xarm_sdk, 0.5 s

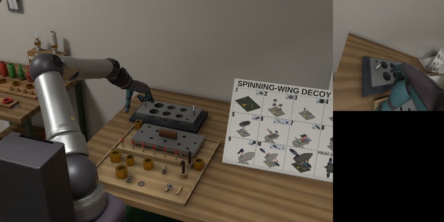R 722 122 85, 6 -4 -100, 81 -59 7, 71, tips 16 -12 123, 15 105 124, 6 44 74, -9 41 66, -22 39 60. Base. Camera -688 -551 943, 81 32 -49, 36 -93 -1
arm.set_servo_cartesian([721.6, 122.0, 84.7, 176.0, -0.1, 53.9])
arm.set_gripper_position(632)
arm.move_thumb(15.6, -11.9, 123.0)
arm.move_index(15.0, 105.3, 123.5)
arm.move_middle(5.9, 43.7, 74.1)
arm.move_ring(-9.4, 40.6, 65.9)
arm.move_little(-21.9, 38.7, 59.8)
base.move(0.0, 0.0, 0.0)

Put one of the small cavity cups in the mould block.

arm.set_servo_cartesian([691.1, 112.6, 80.3, 178.1, 0.1, 65.9])
arm.set_gripper_position(405)
arm.move_thumb(15.4, 5.0, 124.9)
arm.move_index(15.0, 87.3, 125.5)
arm.move_middle(5.8, 43.7, 73.9)
arm.move_ring(-10.2, 40.5, 65.8)
arm.move_little(-20.9, 39.4, 59.8)
base.move(0.0, 0.1, 0.0)
